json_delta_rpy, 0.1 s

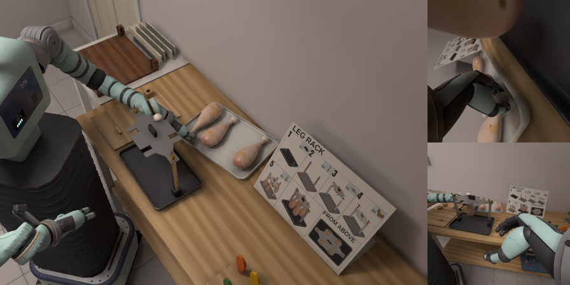R 341 -277 309, -33 50 -80, 84 55 0, 46, tips 12 10 105, 18 68 105, 4 69 105. L 494 299 23, 28 49 -82, -87 50 0, 23, tips 13 -22 104, 17 -57 105, 3 -57 105. Base. Camera 815 -722 1262, -13 62 -77, 98 20 0

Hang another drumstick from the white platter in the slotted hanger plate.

{"left": {"position": {"x": 0.9, "y": 1.9, "z": 8.4}, "rotation": {"roll": -2.1, "pitch": 1.3, "yaw": 0.0}, "grip": 0.10}}
